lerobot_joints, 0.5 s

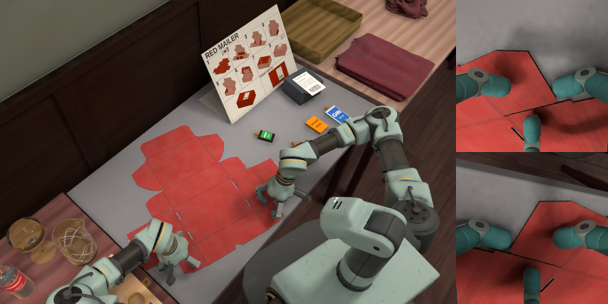R joints 77 42 -101 121 -128 78 148, 396 -127 6, 0 22 -98, 0 98 22, 43, tips 0 -29 132, 26 15 133, -26 15 133. L joints 88 53 -116 120 -118 65 140, 397 212 6, 0 -22 -98, 0 98 -22, 43, tips 0 30 132, 26 -15 132, -25 -15 132. Torso joints 326. Base. Camera -65 337 1185, 50 -32 -81, -54 -84 0
{"right_j1.pos": 77.4, "right_j2.pos": 42.4, "right_j3.pos": -100.7, "right_j4.pos": 120.5, "right_j5.pos": -128.1, "right_j6.pos": 77.9, "right_j7.pos": 148.4, "right_grip.pos": 30, "right_thumb_x.pos": 0.0, "right_thumb_y.pos": -29.5, "right_thumb_z.pos": 132.4, "right_index_x.pos": 25.7, "right_index_y.pos": 14.9, "right_index_z.pos": 132.8, "right_middle_x.pos": -25.8, "right_middle_y.pos": 14.8, "right_middle_z.pos": 132.8, "left_j1.pos": 88.4, "left_j2.pos": 53.1, "left_j3.pos": -115.5, "left_j4.pos": 120.0, "left_j5.pos": -117.6, "left_j6.pos": 65.1, "left_j7.pos": 139.8, "left_grip.pos": 31, "left_thumb_x.pos": 0.0, "left_thumb_y.pos": 29.8, "left_thumb_z.pos": 132.0, "left_index_x.pos": 26.0, "left_index_y.pos": -15.0, "left_index_z.pos": 132.2, "left_middle_x.pos": -25.5, "left_middle_y.pos": -14.5, "left_middle_z.pos": 132.5, "t1.pos": 326.5, "forward.pos": 0.0, "left.pos": 0.0, "turn_left.pos": 0.0}

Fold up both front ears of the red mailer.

{"right_j1.pos": 78.1, "right_j2.pos": 41.0, "right_j3.pos": -99.8, "right_j4.pos": 121.2, "right_j5.pos": -127.8, "right_j6.pos": 79.0, "right_j7.pos": 149.8, "right_grip.pos": 31, "right_thumb_x.pos": 0.0, "right_thumb_y.pos": -31.3, "right_thumb_z.pos": 134.3, "right_index_x.pos": 26.0, "right_index_y.pos": 15.0, "right_index_z.pos": 132.9, "right_middle_x.pos": -26.1, "right_middle_y.pos": 14.8, "right_middle_z.pos": 132.9, "left_j1.pos": 89.0, "left_j2.pos": 52.0, "left_j3.pos": -114.5, "left_j4.pos": 121.1, "left_j5.pos": -117.5, "left_j6.pos": 66.3, "left_j7.pos": 141.4, "left_grip.pos": 31, "left_thumb_x.pos": 0.0, "left_thumb_y.pos": 30.8, "left_thumb_z.pos": 134.0, "left_index_x.pos": 26.2, "left_index_y.pos": -15.3, "left_index_z.pos": 132.4, "left_middle_x.pos": -26.0, "left_middle_y.pos": -14.6, "left_middle_z.pos": 132.5, "t1.pos": 326.3, "forward.pos": 0.0, "left.pos": -0.2, "turn_left.pos": 0.0}
